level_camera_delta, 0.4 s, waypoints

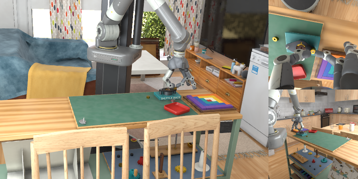R 263 587 1662, 0 100 0, 91 0 41, 10, tips 0 -19 158, 30 105 171, 0 15 161, -30 105 171. Base. Camera 1494, 2 35 94, 100 -6 0

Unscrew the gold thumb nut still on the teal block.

R498500501500400500490t500503499i500500500m500496497r500500500 B500500500
